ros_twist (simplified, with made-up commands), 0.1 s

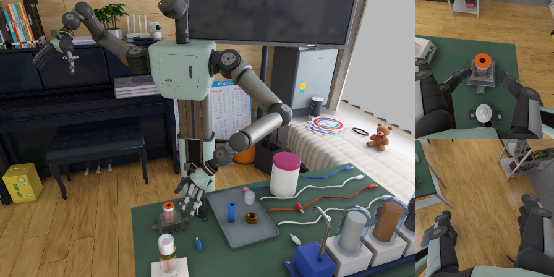R 360 -492 544, 68 -6 -73, 18 -95 24, 126, tips 0 -75 145, 23 74 147, 0 74 147, -23 74 147. L 595 134 130, 38 -66 -65, -86 -50 0, 47, tips 0 34 145, 23 -100 131, 0 -31 146, -23 -100 131. Base. Camera 1361 438 838, -85 -21 -48, -23 97 -1

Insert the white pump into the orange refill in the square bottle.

right_twist: {linear: {x: -0.002, y: 0.004, z: 0.002}, angular: {x: 0.00, y: 0.00, z: 0.00}}
right_gripper: {position: 0.126}
right_thumb: {thumb_x: 0.000, thumb_y: 0.000, thumb_z: 0.000}
right_index: {index_x: 0.000, index_y: 0.000, index_z: 0.000}
right_middle: {middle_x: 0.000, middle_y: 0.000, middle_z: 0.000}
right_ring: {ring_x: 0.000, ring_y: 0.000, ring_z: 0.000}
left_twist: {linear: {x: -0.129, y: 0.181, z: 0.000}, angular: {x: 0.11, y: 0.04, z: 0.39}}
left_gripper: {position: 0.042}
left_thumb: {thumb_x: 0.000, thumb_y: -0.015, thumb_z: 0.001}
left_index: {index_x: 0.000, index_y: 0.000, index_z: 0.000}
left_middle: {middle_x: 0.000, middle_y: 0.028, middle_z: 0.001}
left_ring: {ring_x: 0.000, ring_y: 0.000, ring_z: 0.000}
cmd_vel: {linear: {x: 0.000, y: 0.000}, angular: {z: 0.00}}
